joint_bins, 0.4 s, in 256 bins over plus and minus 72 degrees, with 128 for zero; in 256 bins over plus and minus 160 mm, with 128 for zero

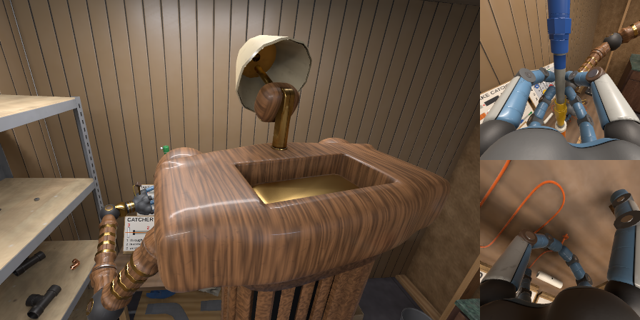R joints 10 58 -104 65 65 -65 -8, 646 55 28, -1 0 -100, 30 95 0, 0, tips 0 -8 163, 122 0 174, 0 9 163, -121 0 174. L joints 87 35 -77 101 121 -73 62, 635 276 468, 33 -94 0, -66 -23 71, 29, tips 0 25 179, 24 -1 178, 1 -23 178, -25 1 178. Torso joints 621. Base. Camera -453 298 1127, 86 -33 -39, -33 -94 5

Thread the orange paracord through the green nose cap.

127 127 129 124 128 130 125 0 128 128 128 128 128 128 128 128 128 128 128 128 128 128 128 128 128 128 128 18 128 128 128 128 128 128 128 128 128 128 128 128 128 128 128 128
